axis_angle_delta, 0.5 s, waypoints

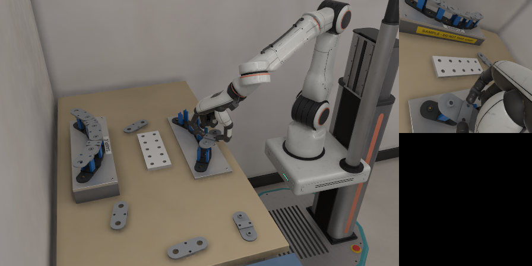R 490 98 101, -2 1 -100, 72 -69 -2, 22, tips 23 37 154, 24 97 156, 9 64 89, -14 60 80, -31 59 73. Base. Camera 809 1116 828, -22 -81 -55, -96 27 0

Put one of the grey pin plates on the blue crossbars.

position: 0.0 -5.5 -0.7; rotation: 0.00 -0.04 1.00 27.4; gripper: 0.7; thumb: 0.0 0.6 -0.2; index: 0.1 -0.6 -0.2; middle: 0.0 -0.1 0.0; ring: 0.0 0.0 0.0; little: 0.1 0.0 0.1
